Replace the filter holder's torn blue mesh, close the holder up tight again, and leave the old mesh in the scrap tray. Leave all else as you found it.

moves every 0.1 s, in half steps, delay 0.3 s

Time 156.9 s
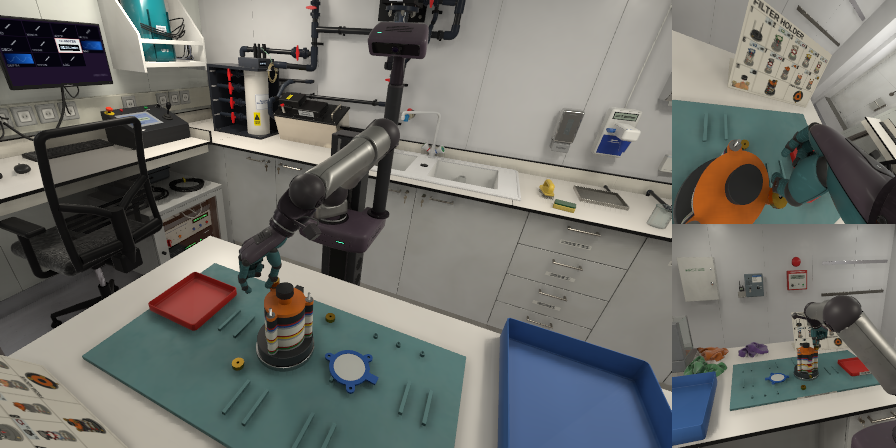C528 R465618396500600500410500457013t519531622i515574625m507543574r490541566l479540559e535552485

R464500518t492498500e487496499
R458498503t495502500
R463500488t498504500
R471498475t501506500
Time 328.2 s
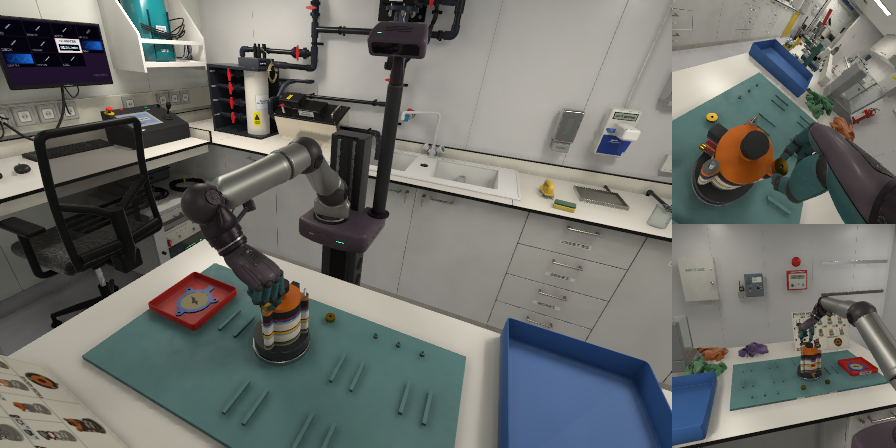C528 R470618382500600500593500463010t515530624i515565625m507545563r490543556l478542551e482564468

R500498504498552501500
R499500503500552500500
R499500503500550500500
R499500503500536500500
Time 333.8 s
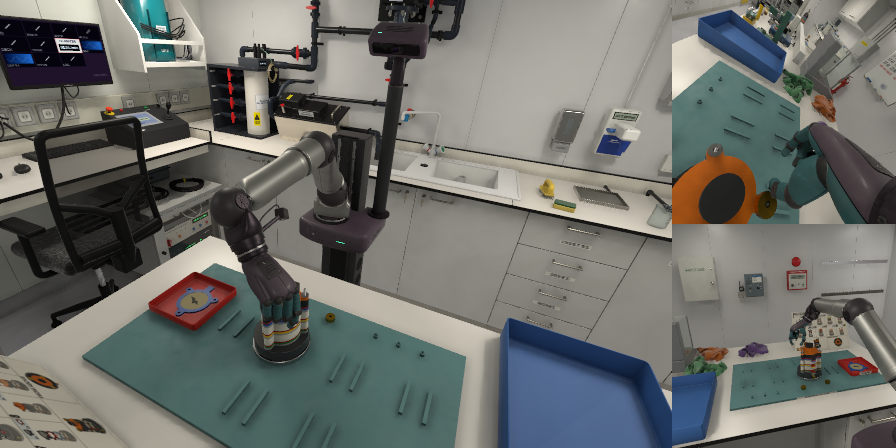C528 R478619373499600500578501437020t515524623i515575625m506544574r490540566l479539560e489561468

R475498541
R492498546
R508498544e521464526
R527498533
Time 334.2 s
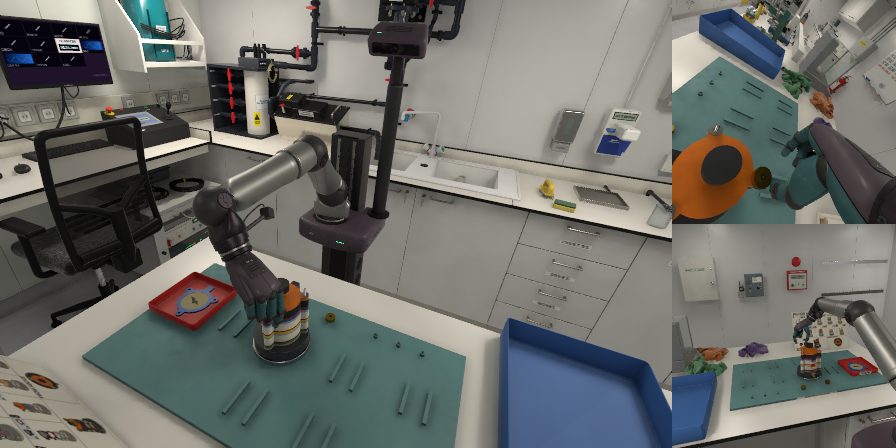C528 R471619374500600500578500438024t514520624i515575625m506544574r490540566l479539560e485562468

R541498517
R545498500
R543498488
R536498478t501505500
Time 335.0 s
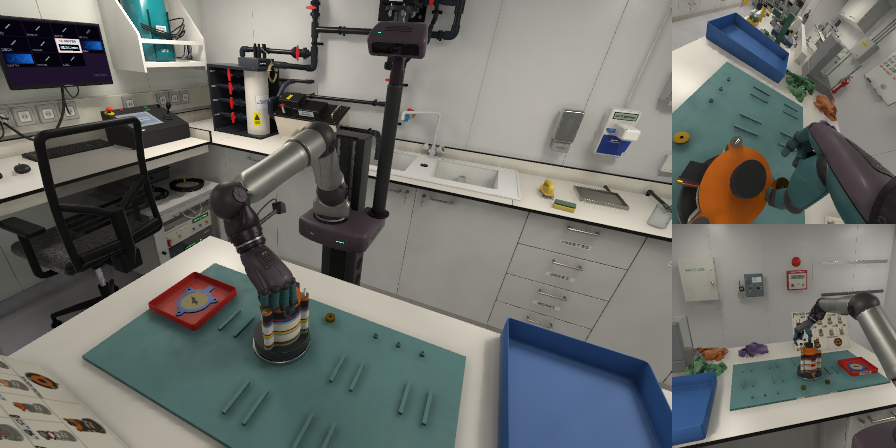C528 R477619380499600500578501437034t518510625i515575625m506544574r490540566l479539560e491555473

R455500483
R452496503t499497500
R454496519t501495500
R465496532t502495500
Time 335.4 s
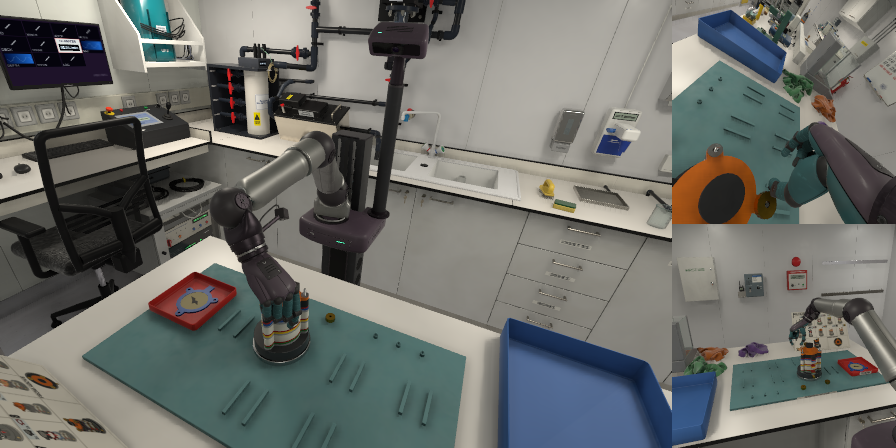C528 R478619373499600500578501437020t515524624i515575625m506544574r490540566l479539560e489561468

R475498541
R494498545
R505498543
R510498533
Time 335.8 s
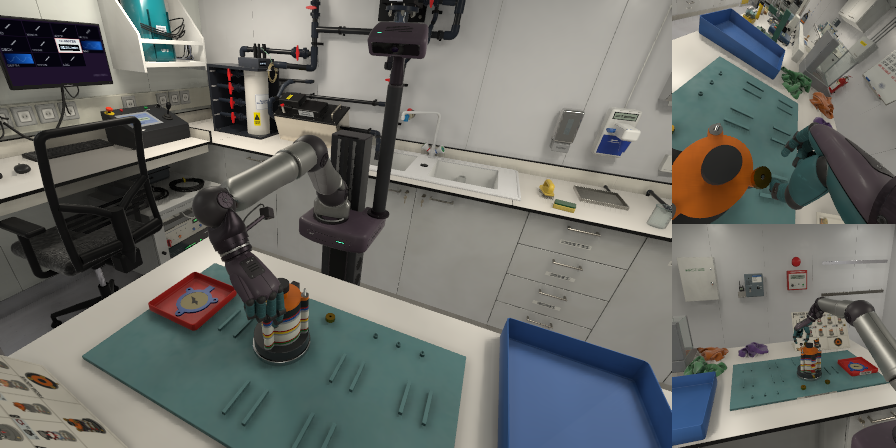C528 R471619374500600500578500438023t515521624i515575625m506544574r490540566l479539560e485562468

hold
hold
R500500504
hold
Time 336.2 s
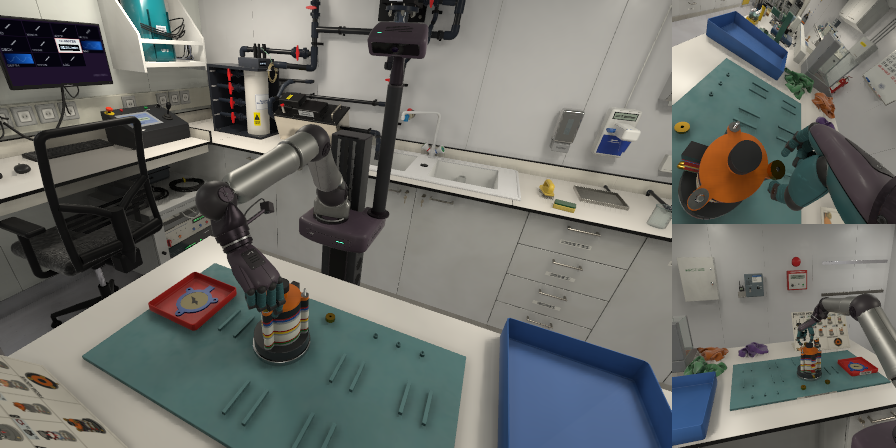C528 R470619380500600500578500437024t515520624i515575625m506544574r490540566l479539560e487556473

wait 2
R516498513499500498500e515492505
R532498518
R543498505
R542496482
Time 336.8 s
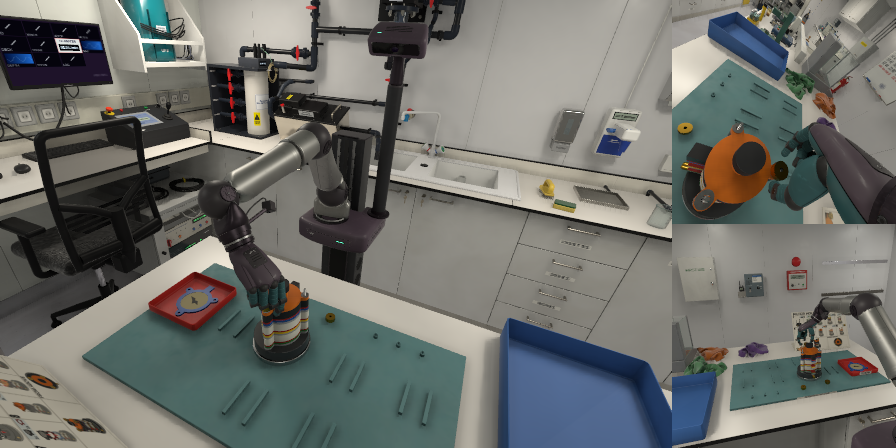C528 R471619381499600500578500438024t515520624i515575625m506544574r490540566l479539560e487556473

R532498465
R521500460t499501500
R507500461t496504500
R490500467t493504500
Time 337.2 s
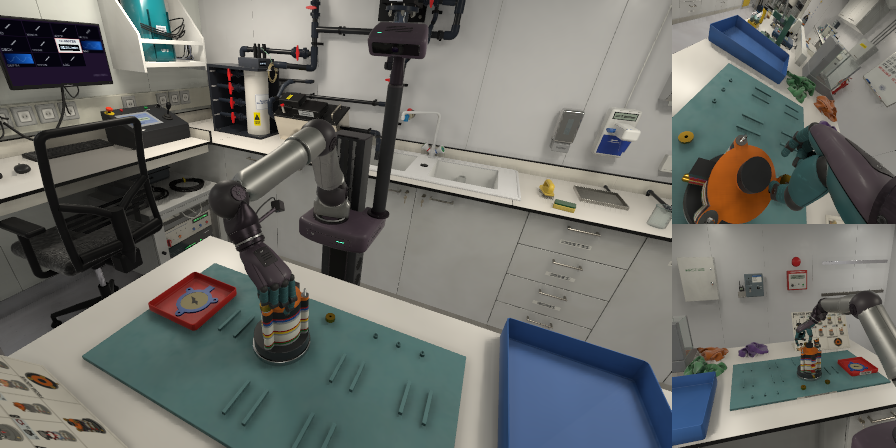C528 R477619382500600500578500437026t516518624i515575625m506544574r490540566l479539560e490554474

R473500478t489504500
R459500494t489501500
R456500512t491497500
R461500527t495493500
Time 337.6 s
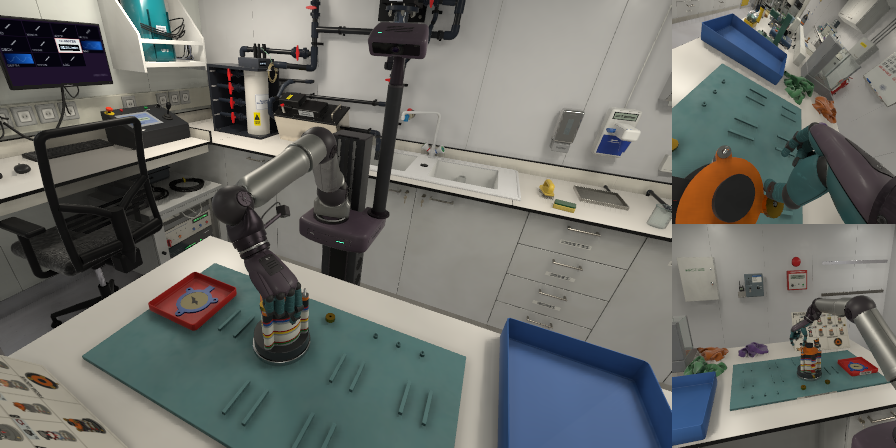C528 R479619375500600500578500437024t521521624i515575625m506544574r490540566l479539560e490558470

R474500538t499491501
R490500540t502490501
R507500536t505491501
R523498528t508495501
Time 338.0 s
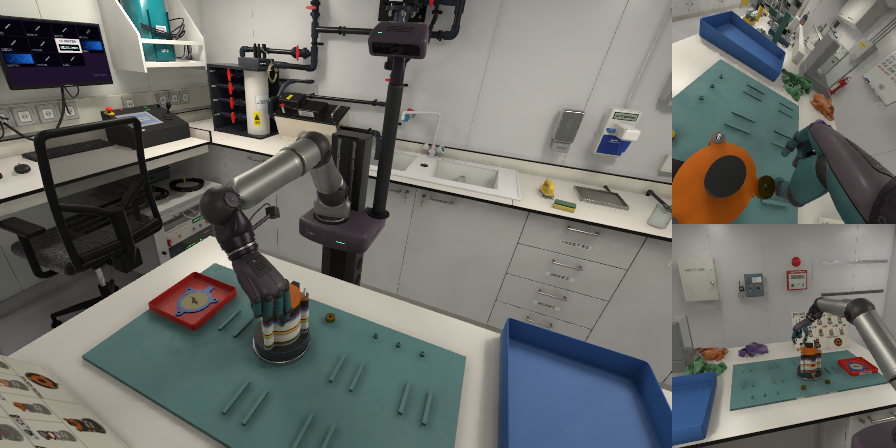C528 R474619375500600500578500437018t509526623i515575625m506544574r490540566l479539560e487560469

R534498511t508499501
R537498495
R533500479t505506500
R523498470t503510499
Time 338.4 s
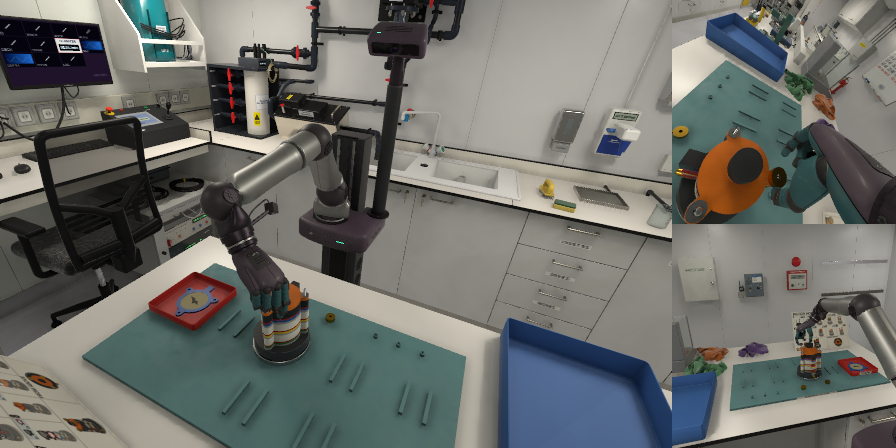C528 R473619380500600500578500438031t510513624i515575625m506544574r490540566l479539560e488556473

R508498465t499513499
R492498467t494514499
R473500478t492510499
R462500495t491505499
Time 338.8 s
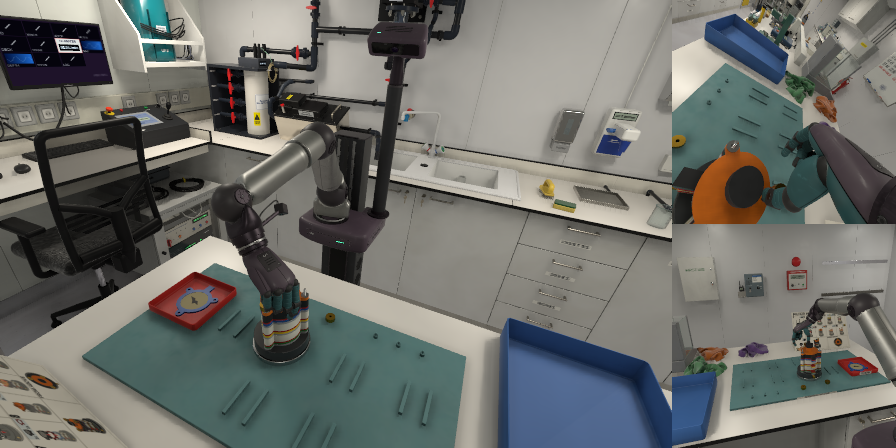C528 R479619378500600500578500437035t522509625i515575625m506544574r490540566l479539560e490556472

R458500514t493500500
R463500527t494495501e492494507
R473500536t496491502
R486500542t500486502
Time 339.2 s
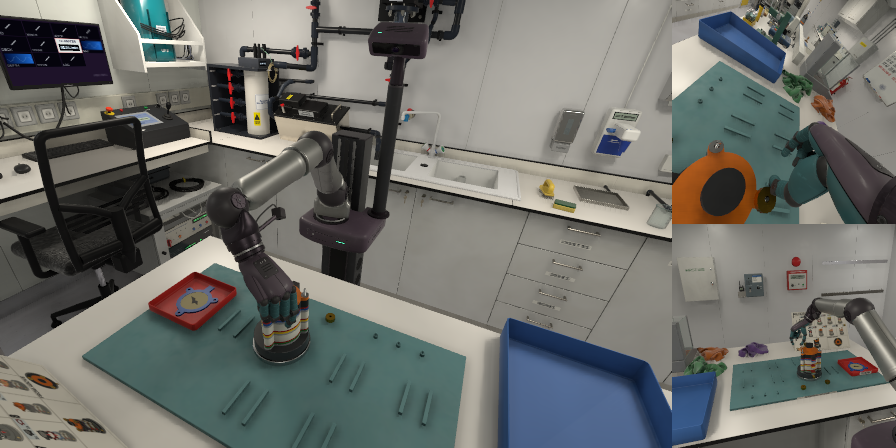C528 R477619374500600500578500437016t518528623i515575625m506544574r490540566l479539560e488560469

R504500539t504484503
R520500531t509485502
R535498513t512492501
R539500496t509498500
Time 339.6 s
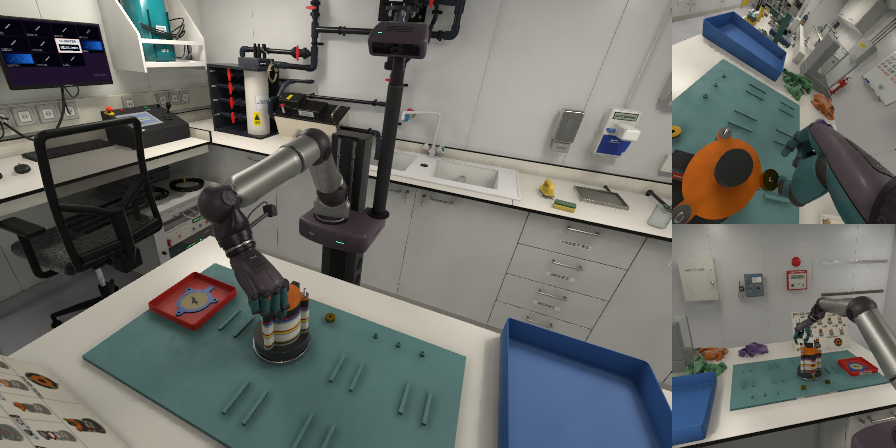C528 R472619377500600500578500438016t505528622i515575625m506544574r490540566l479539560e487558471

R533500479t506503500
R521500471t503507500
R507498467t499510500
R491498469t495512500
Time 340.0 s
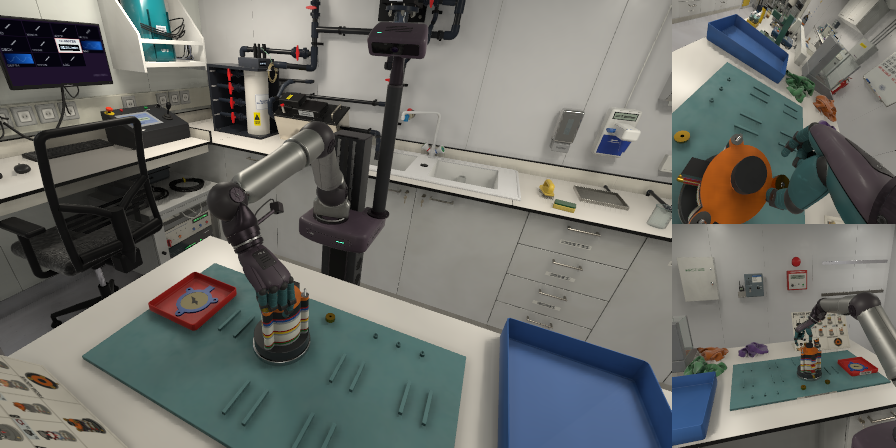C528 R476619380500600500578500438035t517510624i515575625m506544574r490540566l479539560e490555473

R473498480t493510500
R460500491t491508500
R455500511t489502500
R459502526t489497500
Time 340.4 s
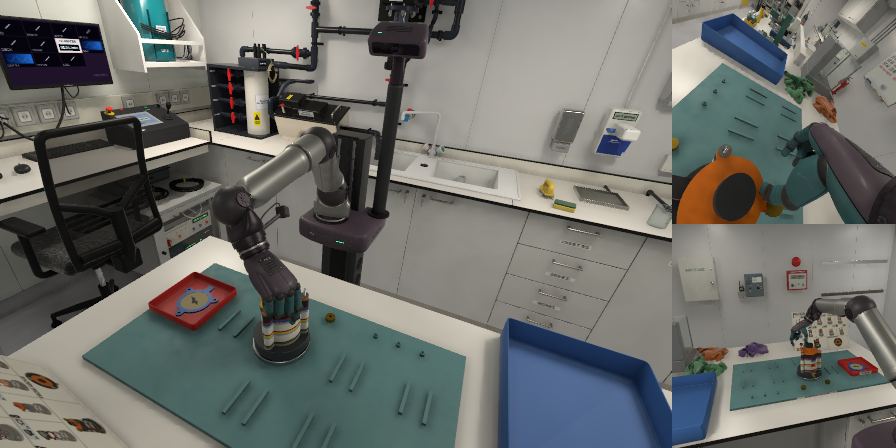C528 R479619376501600500578500437030t527515625i515575625m506544574r490540566l479539560e490558470

R469502537t489490501
R481502541t493484502
R498502539t499479503
R513502534t504475504
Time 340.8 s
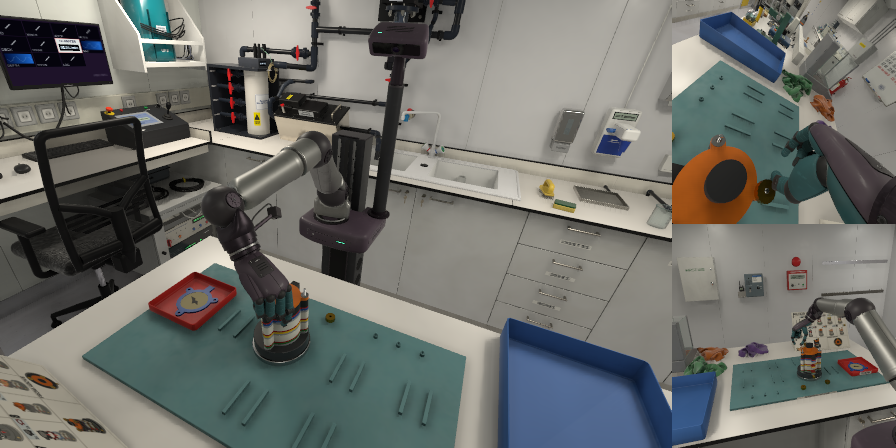C528 R475619375501600500578499438010t516534622i515575625m506544574r490540566l479539560e487560469

R527502520t509476503
R532504505t516477503e523498498
R525504486t514480502
R517502472t509490501
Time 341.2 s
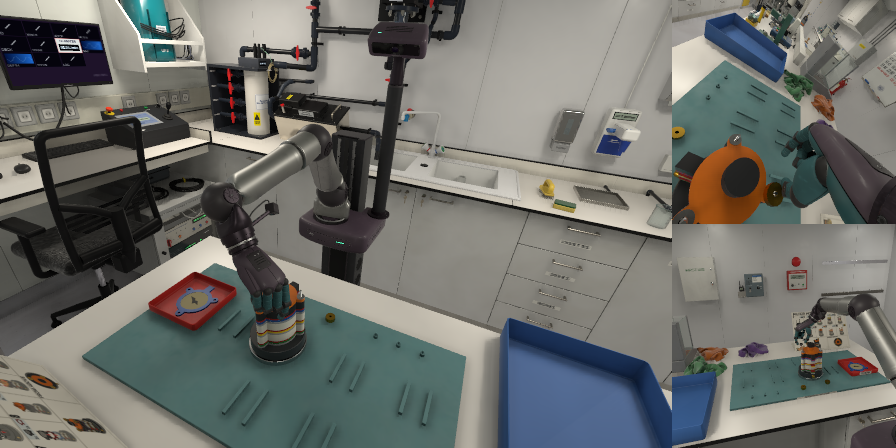C528 R474619379500600499578499438015t500529621i515575625m506544574r490540566l479539560e488556473

R507500463t501507500
R494500462t498512500
R473498469t497511500
R458498484
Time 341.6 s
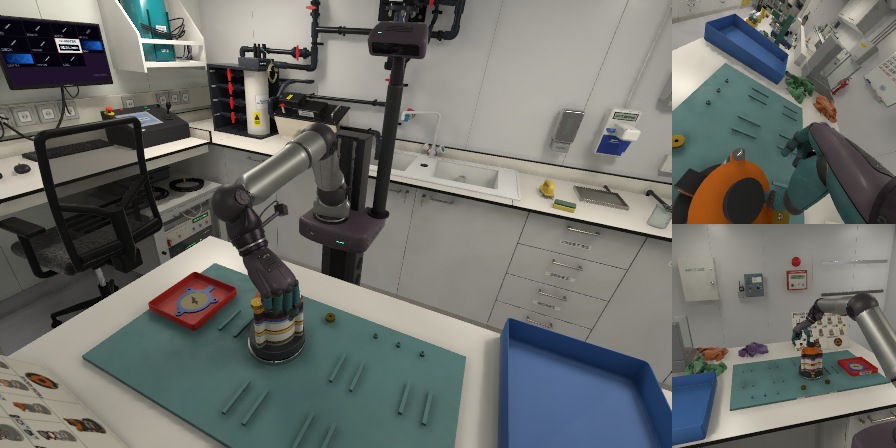C528 R479619378500600500578500438038t518507624i515575625m506544574r490540566l479539560e491556472

R451498501
R454498519
R465498532
R476498543
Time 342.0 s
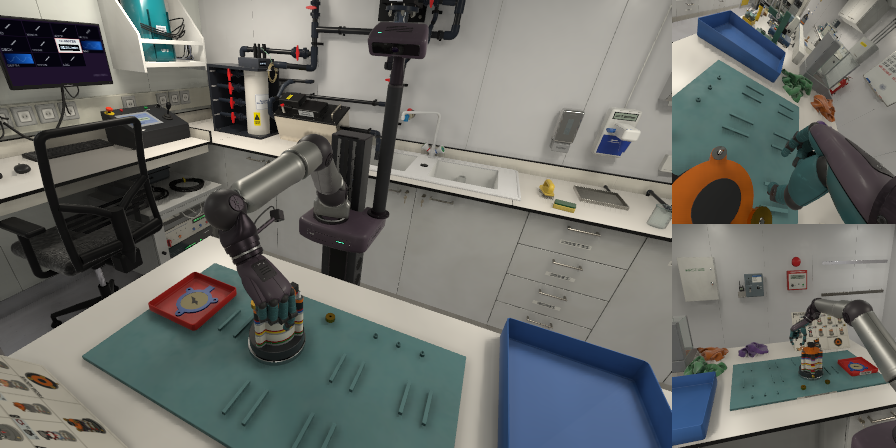C528 R476619372500600500578500438026t516518625i515575625m506544574r490540566l479539560e487562467

R490498547
R499498549t504491501
R505500541t508487502
Rt513485502
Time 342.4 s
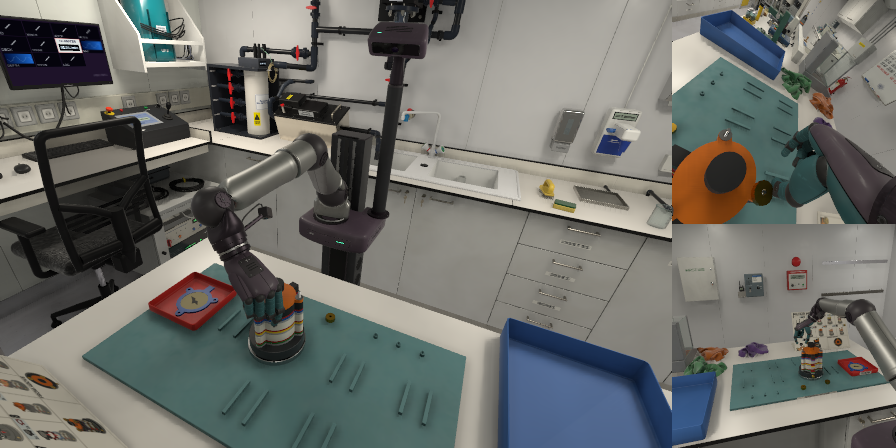C528 R471619375500600499578499438018t512527623i515575625m506544574r490540566l479539560e485561469

Rt512482502
Rt507482502
Rt502486501
Rt498490501
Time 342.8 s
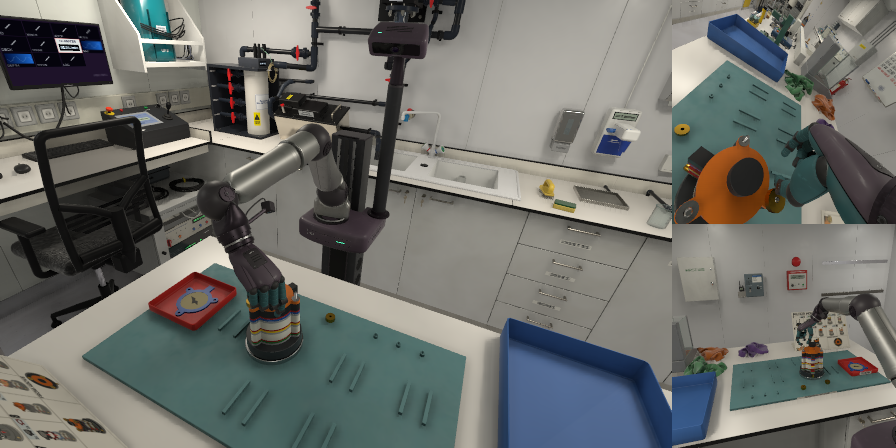C528 R472619380500600499579499438017t514528623i515575625m506544574r490540566l479539560e487556473

Rt495496500
Rt494499500
Rt493502500
Rt492504500
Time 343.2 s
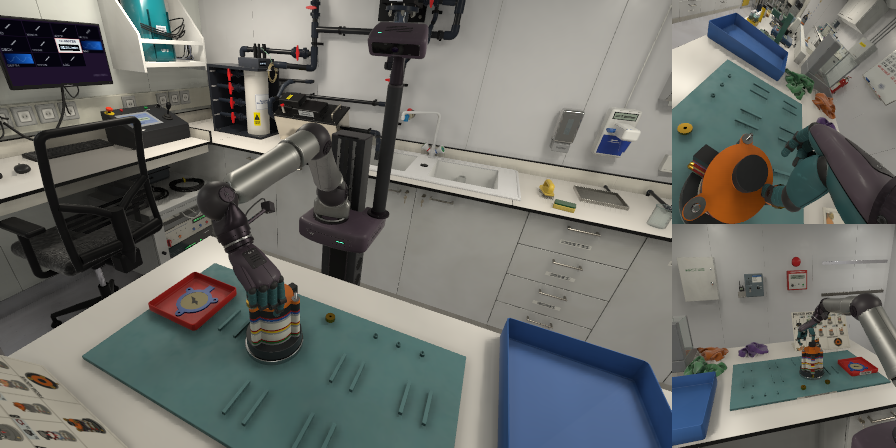C528 R471619381500600500578500437033t523511625i515575625m506544574r490540566l479539560e487556473

Rt491505500
Rt491506499
R498498501t490507499
Rt490508499
Rt489509499
Rt489510498
Rt488510498
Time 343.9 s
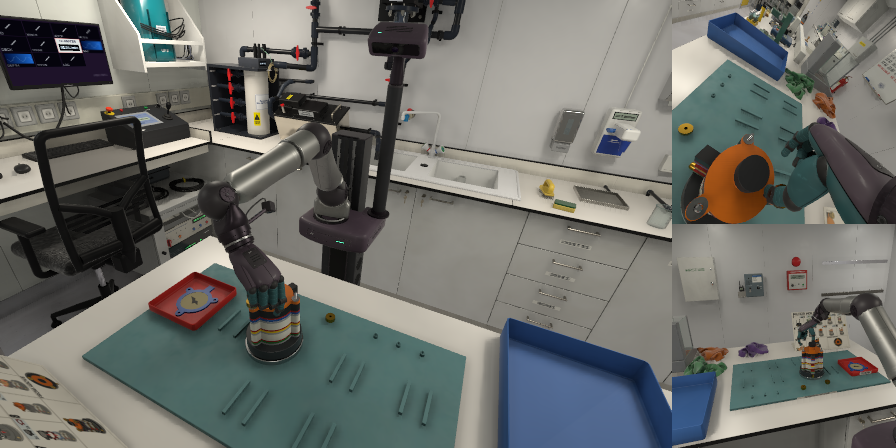C528 R471620382500600500578500437031t519513625i515575625m506544574r490540566l479539560e487556473

Rt488509498
Rt488506498
Rt488506498
Rt488504498
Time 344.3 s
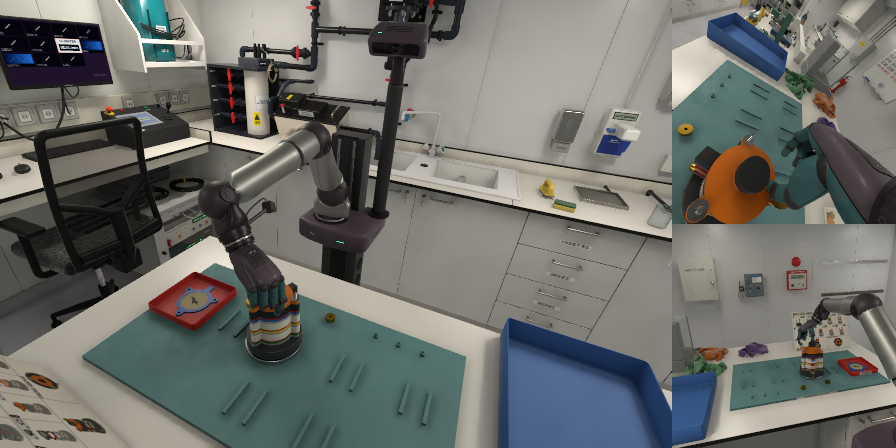C528 R471619382500600500578500437025t518519624i515575625m506544574r490540566l479539560e487556473

Rt487503499
Rt487501499
Rt488498499
Rt490494500
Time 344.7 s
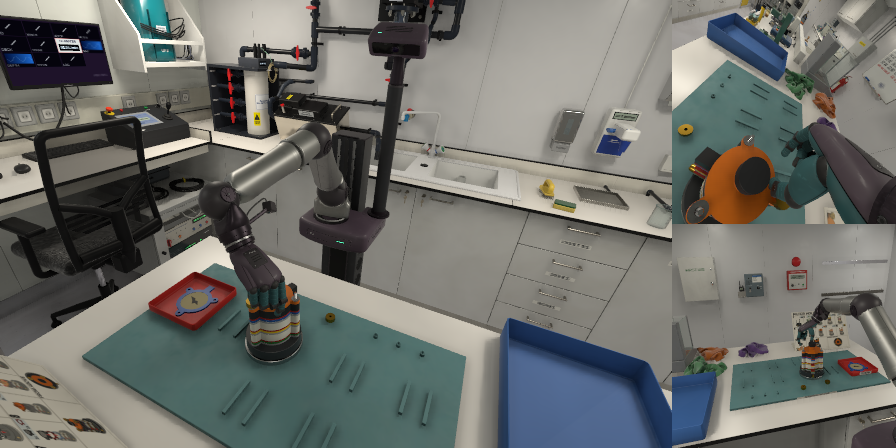C528 R471620382501600500578500437020t517524624i515575625m506544574r490540566l479539560e487556473

Rt491491500
Rt493489501
Rt493487501
R496498500t494486501
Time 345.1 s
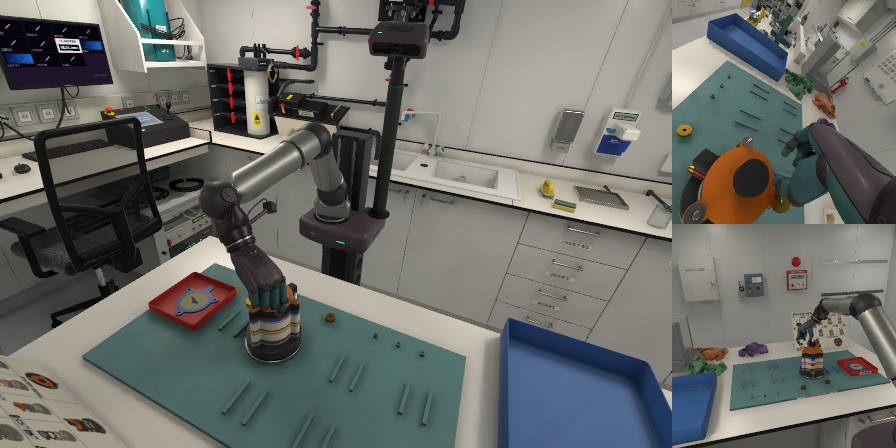C528 R472619381501600500578500437015t512529623i515575625m506544574r490540566l479539560e487556473

R499498498t495484501
R503498497t495484500
R505498496t496484500
R507494495t497485500
R507488495
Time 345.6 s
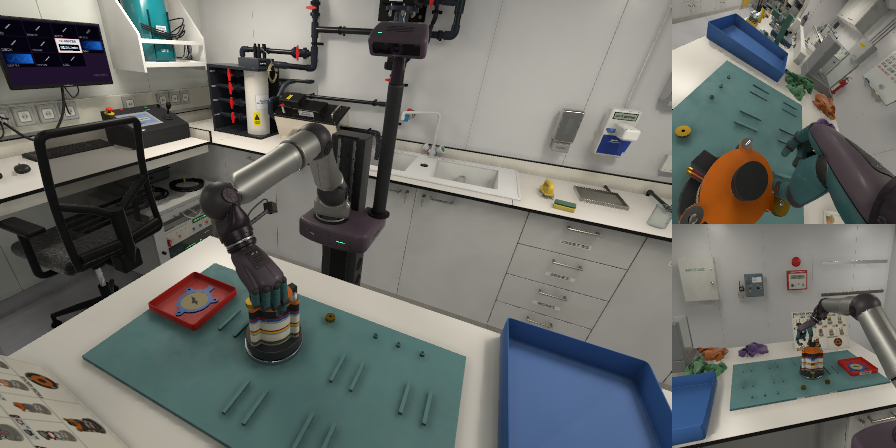C528 R472619380501600500578499437020t512524624i515575625m506544574r490540566l479539560e487556473

R503476497t498489500
R500466500
R497462503t499494500
R497468503t500497500
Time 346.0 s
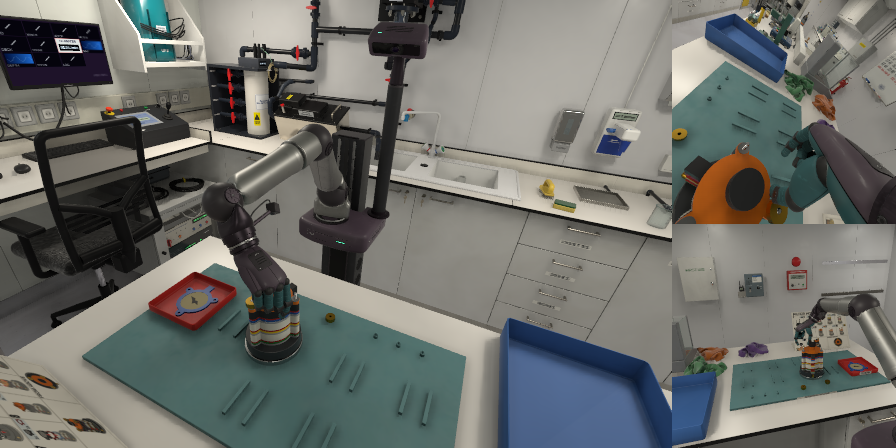C528 R474619379501600500578499437029t512516624i515575625m506544574r490540566l479539560e488556473

R499478503t503505500
Rt504509500
Rt503509500
R500498504
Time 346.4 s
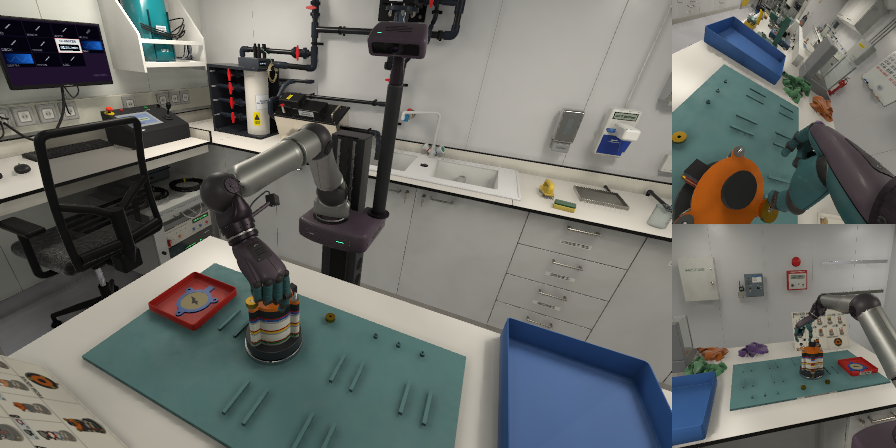C528 R474613379500600500578500437035t511509624i515575625m506544574r490540566l479539560e488556473

hold
hold
hold
hold
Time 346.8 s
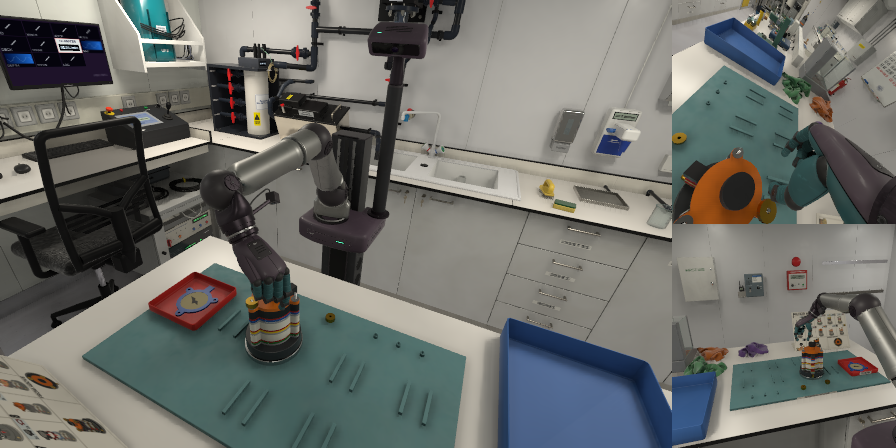C528 R474613379500600500578500438025t515519624i515575625m506544574r490540566l479539560e487556473

hold
R488498507500504500500
R473498512500510500500
R455498521500518500500e499488513
R442498526500524500500e498484518
R444498527500524500500e498486518
R451498523500520500500
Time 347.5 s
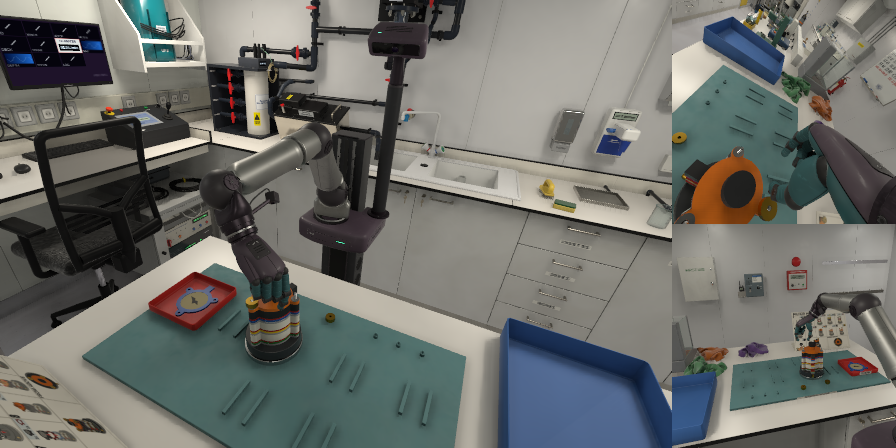C528 R473613379500600500577500436025t515519624i515575625m506544574r490540566l479539560e487555474

R470500516
hold
hold
hold
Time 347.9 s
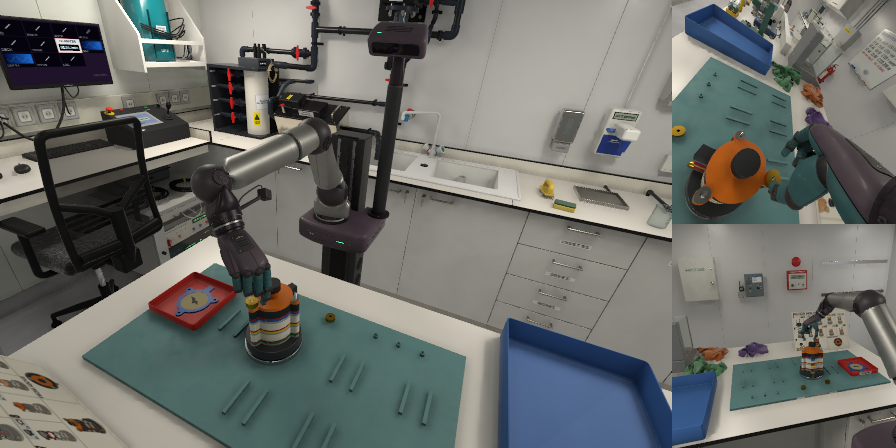C528 R464613383500600500568500427025t515519624i515575625m506544574r490540566l479539560e487553476

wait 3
R501510502
R502522499499500503500
R503534497
R507534495
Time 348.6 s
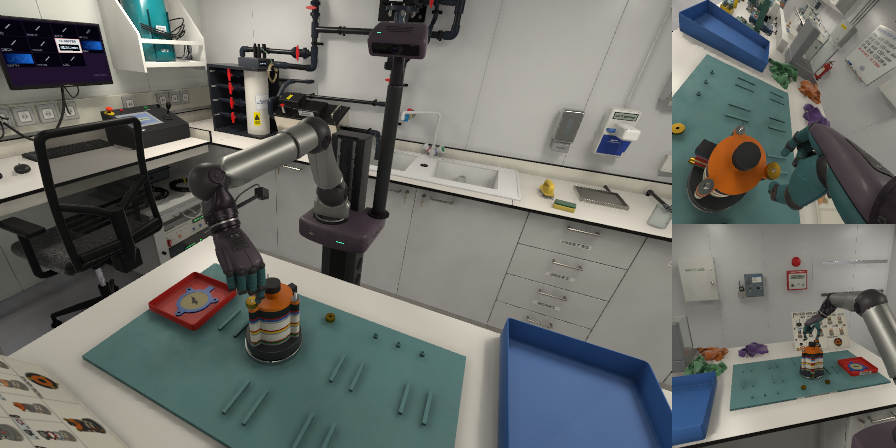C528 R462613384500600500566500425025t515519624i515575625m506544574r490540566l479539560e487553477

R519526495
R534512494
R541502489
R540500483
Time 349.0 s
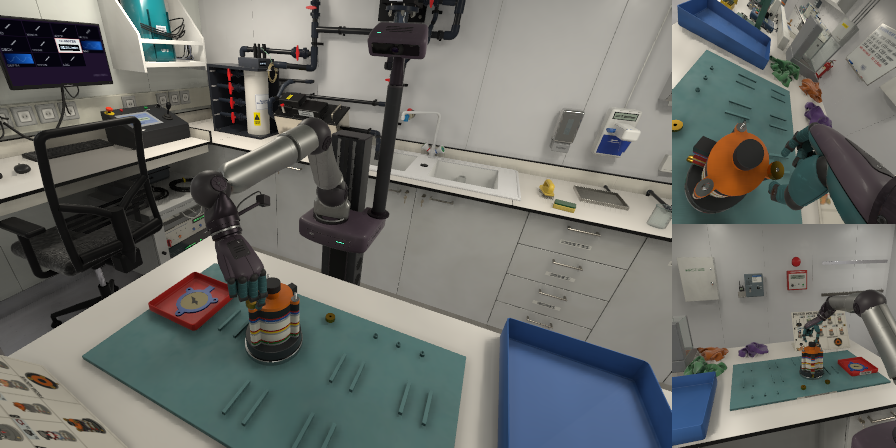C528 R462617383499600500566500425025t515519624i515575625m506544574r490540566l479539560e487553476

R532500471t501506500
R522500462t501510499
R507500457t499514499
R490500457t494517499
